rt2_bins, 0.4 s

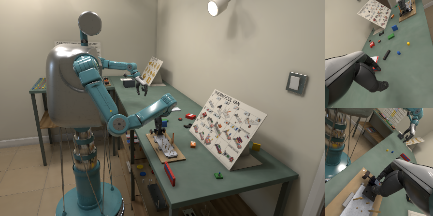R 412 -239 52, -1 -4 -100, -1 100 -4, 8, tips 15 31 124, 15 63 125, 6 45 62. L 441 271 112, 0 0 -100, -70 71 0, 24, tips 15 -19 124, 15 -74 126, 6 -44 74. Base. Camera 57 -1299 600, 31 88 -35, 95 -32 4

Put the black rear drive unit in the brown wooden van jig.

0 128 128 123 128 128 128 255 128 128 128 128 128 128 128 128 128 128 128 128 128 128 128 189 128 128 128 128 128 128 128 128 128 128 128 128
